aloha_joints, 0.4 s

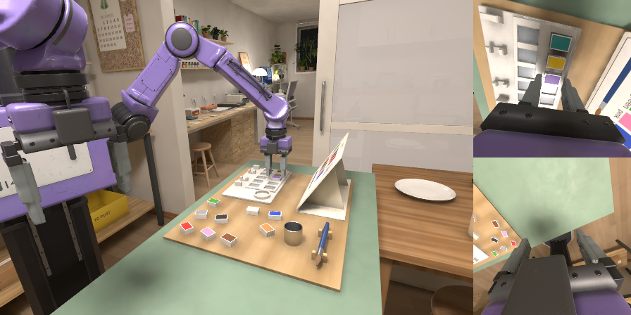R joints 135 12 62 81 104 103 -156, 489 -14 230, 0 0 -100, 0 -100 0, 94. L joints 153 25 -39 98 14 -54 -104, 393 570 49, 0 0 -100, 96 29 0, 40. Torso joints 675. Base. Camera 846 -93 371, -66 69 -31, 73 68 -5
[2.675, 0.431, -0.681, 1.709, 0.242, -0.938, -1.811, 0.43, 2.363, 0.207, 1.085, 1.413, 1.819, 1.790, -2.727, 1.00, 0.675, 0.000, 0.000, 0.000]

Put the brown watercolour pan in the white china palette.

[2.707, 0.273, -0.550, 1.856, 0.256, -0.901, -1.729, 0.43, 2.363, 0.207, 1.085, 1.413, 1.819, 1.790, -2.727, 1.00, 0.675, 0.000, 0.000, 0.000]
